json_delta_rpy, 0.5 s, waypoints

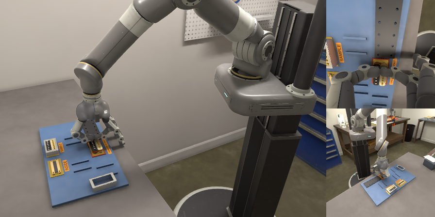R 629 73 908, 4 1 -100, -95 -30 -4, 0, tips 0 -13 149, 30 94 176, 0 7 151, -30 95 176. Base. Camera 514 966 1566, -13 -85 -51, -99 12 4

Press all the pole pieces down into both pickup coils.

{"arm": {"position": {"x": -1.5, "y": 1.0, "z": 26.7}, "rotation": {"roll": -0.1, "pitch": 0.7, "yaw": 0.0}, "grip": 0.29, "thumb": {"thumb_x": 0.0, "thumb_y": -23.8, "thumb_z": 8.4}, "index": {"index_x": 0.0, "index_y": 24.6, "index_z": -14.6}, "middle": {"middle_x": 0.0, "middle_y": 27.7, "middle_z": 9.5}, "ring": {"ring_x": 0.0, "ring_y": 22.0, "ring_z": -13.5}}, "base": {"forward": 0.1, "left": 0.0, "turn_left": 0.0}}
